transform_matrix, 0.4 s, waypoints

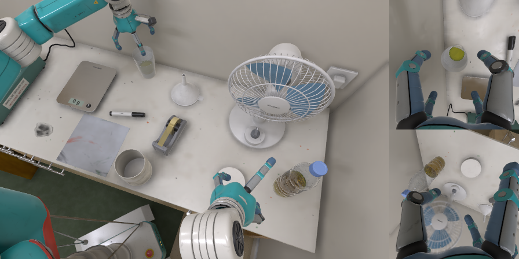R 575 -44 1147, 51 22 -84, -31 95 6, 67, tips 0 -41 123, 96 0 109, 0 39 123, -96 0 109. L 541 564 1068, 10 10 -99, 3 -99 -10, 110, tips 0 62 123, 62 0 123, 0 -62 123, -61 0 123. Camera 453 -73 1660, 18 37 -91, 89 -45 -1
right matrix: -0.807 -0.307 0.505 0.575 -0.226 0.950 0.215 -0.044 -0.546 0.059 -0.836 1.147; gripper: 0.067; thumb: 0.000 -0.041 0.123; index: 0.096 0.000 0.109; middle: 0.000 0.039 0.123; ring: -0.096 0.000 0.109
left matrix: 0.995 0.028 0.098 0.541 0.018 -0.995 0.100 0.564 0.101 -0.098 -0.990 1.068; gripper: 0.110; thumb: 0.000 0.062 0.123; index: 0.062 0.000 0.123; middle: 0.000 -0.062 0.123; ring: -0.061 0.000 0.123

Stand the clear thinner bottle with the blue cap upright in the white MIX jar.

right matrix: -0.630 -0.426 0.650 0.665 -0.269 0.904 0.331 -0.084 -0.729 0.033 -0.684 1.149; gripper: 0.055; thumb: 0.000 -0.038 0.124; index: 0.097 0.000 0.108; middle: 0.000 0.038 0.123; ring: -0.097 0.000 0.108
left thumb: 0.000 0.061 0.123; index: 0.061 0.000 0.123; middle: 0.000 -0.061 0.123; ring: -0.062 0.000 0.123
